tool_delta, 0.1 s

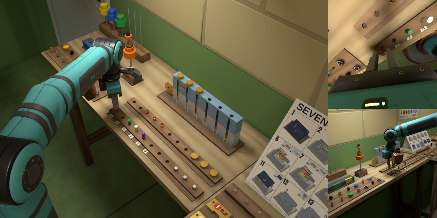R -189 839 897, 0 100 -1, 26 0 -97, 24. Camera 885, -1 70 72, 100 1 0

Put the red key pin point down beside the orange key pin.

R500500508500500500500
